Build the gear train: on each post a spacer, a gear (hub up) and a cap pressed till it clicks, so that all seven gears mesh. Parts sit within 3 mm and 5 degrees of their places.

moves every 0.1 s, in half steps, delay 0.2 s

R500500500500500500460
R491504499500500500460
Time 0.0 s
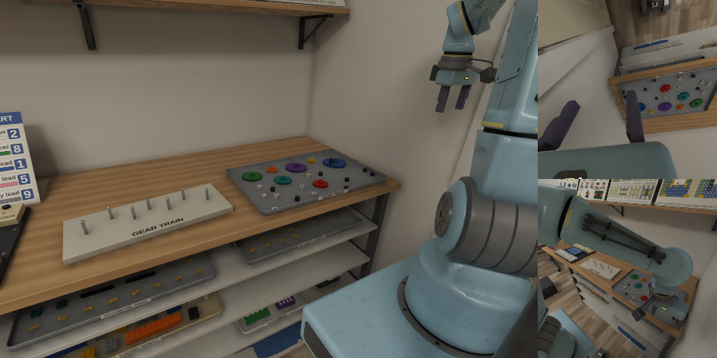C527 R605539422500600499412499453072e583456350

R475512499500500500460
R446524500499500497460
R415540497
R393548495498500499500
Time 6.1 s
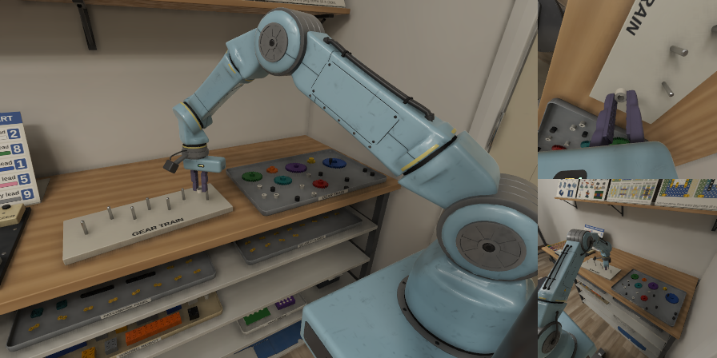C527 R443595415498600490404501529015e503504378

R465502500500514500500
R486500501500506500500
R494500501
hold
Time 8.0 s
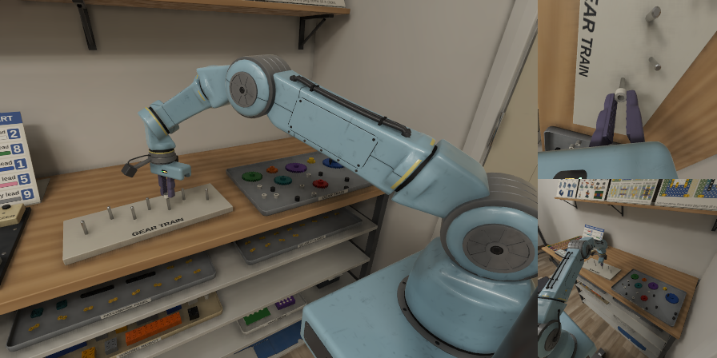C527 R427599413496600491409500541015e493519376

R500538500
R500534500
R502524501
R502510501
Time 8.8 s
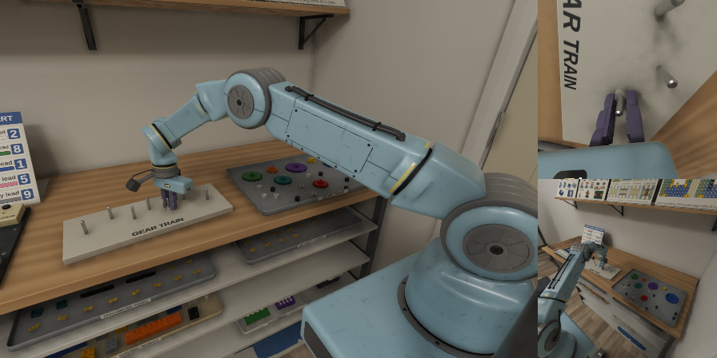C527 R427608413496600491409500541015e492523377

hold
hold
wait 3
R500484500
R502464501
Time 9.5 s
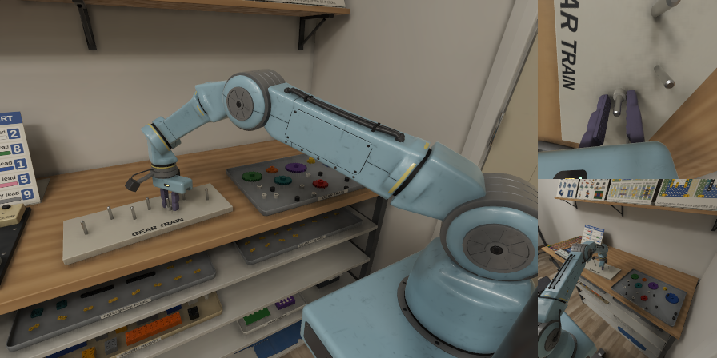C527 R427608413496600491409500541024e492524377

R510444504499504502500
R523436509499510502500
R553452521496522502500
R581478529491534504500
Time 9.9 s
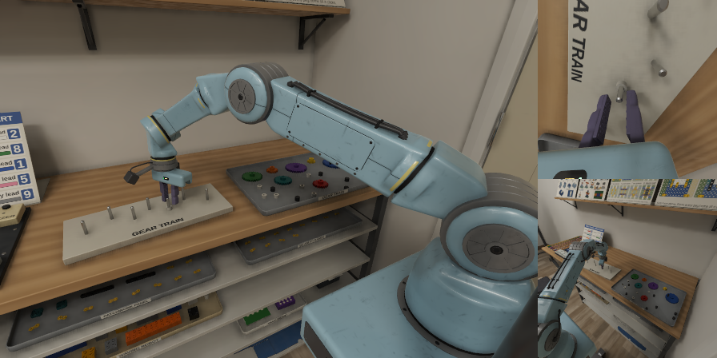C527 R428599414495599491410500543024e495516376

R603492539489546507500e572430535
R610496542490550508500
R615498545490550508500
R615500545491550511500
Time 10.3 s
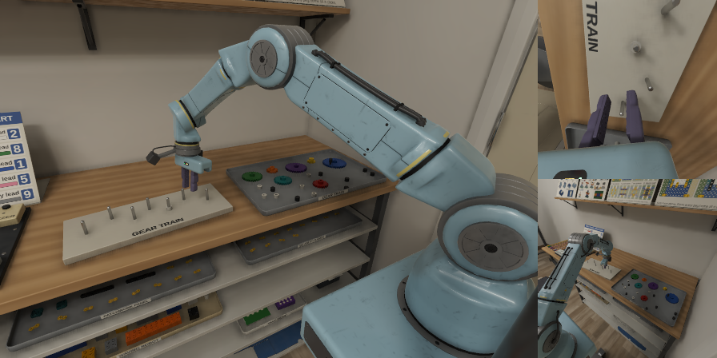C527 R447594421488598487425500567024e509501382

R615500545493550512500
R615498545494550510500
R614498547494550510500
R616500548494550513500
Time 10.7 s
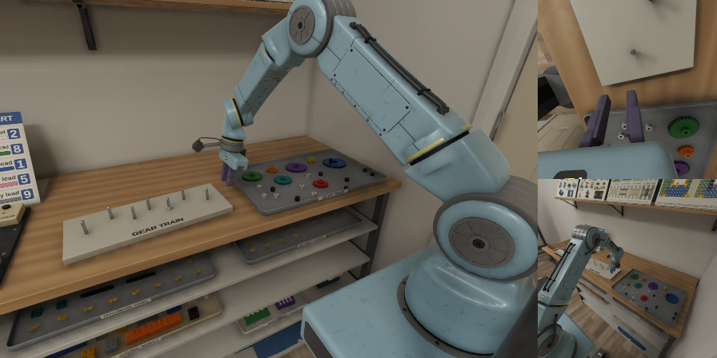C527 R472594431475596488456499590024e526491389

R618500549497552512500
R618500549499552513500
R615500550501550514500
R617500551502550513500e595488521
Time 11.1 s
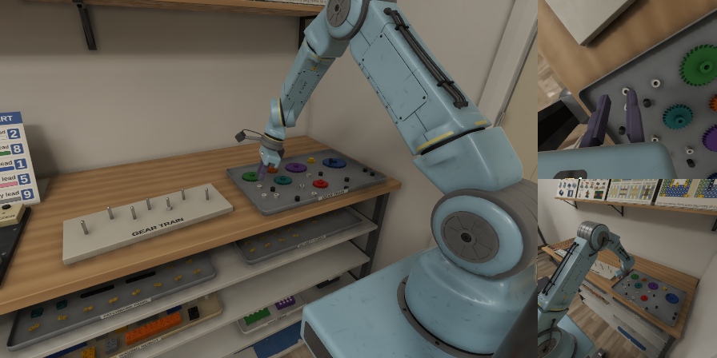C527 R497594441464593498493500600024e544485394

R612502547503548511500
R603510542503544511500
R578530534502534508500
R549548520501520506500
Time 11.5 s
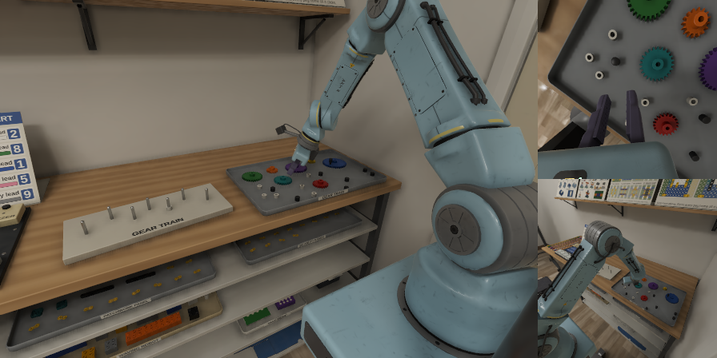C527 R524595452457589515533500594024e563484398

R521546508501510503500
R508530502
R500514500
hold
